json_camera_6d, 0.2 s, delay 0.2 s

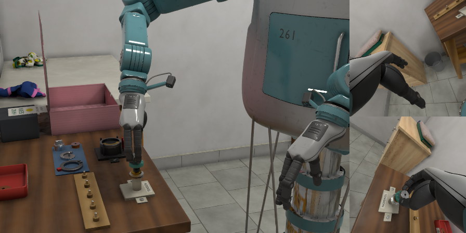R -89 85 997, 0 94 34, -11 34 -94, 20, tips 14 29 124, 24 64 125, 7 64 125. L 241 140 835, 0 94 33, 75 -22 62, 96, tips 15 12 123, 21 -106 124, 4 -106 125. Camera 1306, 0 -94 -33
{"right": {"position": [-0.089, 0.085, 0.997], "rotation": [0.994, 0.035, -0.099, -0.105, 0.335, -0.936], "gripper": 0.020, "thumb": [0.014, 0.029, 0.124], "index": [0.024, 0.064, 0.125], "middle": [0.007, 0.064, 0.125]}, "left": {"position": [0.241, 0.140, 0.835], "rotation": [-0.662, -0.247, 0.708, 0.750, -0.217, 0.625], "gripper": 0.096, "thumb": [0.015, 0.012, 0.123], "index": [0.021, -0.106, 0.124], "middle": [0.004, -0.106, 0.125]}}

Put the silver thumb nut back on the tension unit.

{"right": {"position": [-0.088, 0.087, 0.996], "rotation": [0.655, 0.248, -0.714, -0.756, 0.224, -0.615], "gripper": 0.005, "thumb": [0.017, 0.038, 0.121], "index": [0.023, 0.059, 0.124], "middle": [0.007, 0.058, 0.123]}, "left": {"position": [0.241, 0.140, 0.835], "rotation": [-0.662, -0.247, 0.708, 0.750, -0.217, 0.625], "gripper": 0.096, "thumb": [0.015, 0.012, 0.123], "index": [0.021, -0.106, 0.124], "middle": [0.004, -0.106, 0.125]}}
